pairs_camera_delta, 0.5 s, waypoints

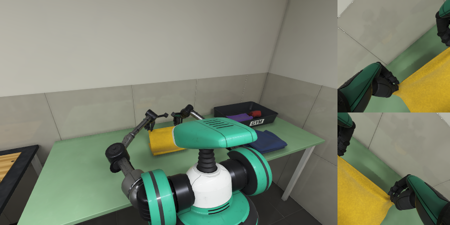R 64 100 1244, -5 85 52, -40 -50 77, 0, tips 14 47 122, 24 55 125, 4 56 126, -13 49 122, -28 51 110. L -130 124 1184, -4 84 54, 27 53 -80, 0, tips 14 -39 125, 22 -51 126, 2 -49 126, -13 -47 122, -28 -49 109. Base. Camera 774, 1 -89 -45

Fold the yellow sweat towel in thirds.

R: position x=+3 y=-24 z=-14 rotation rx=+1.6 ry=-0.3 rz=+0.6 thumb thumb_x=+5 thumb_y=+26 thumb_z=-15 index index_x=-5 index_y=-18 index_z=-8 middle middle_x=+1 middle_y=-11 middle_z=-6 ring ring_x=+0 ring_y=+1 ring_z=+0 little little_x=+0 little_y=+0 little_z=+0 | L: position x=+0 y=-23 z=-15 rotation rx=+1.7 ry=-0.4 rz=+0.3 thumb thumb_x=+6 thumb_y=-38 thumb_z=-20 index index_x=-3 index_y=+22 index_z=-10 middle middle_x=+4 middle_y=+12 middle_z=-6 little little_x=+0 little_y=+0 little_z=+0
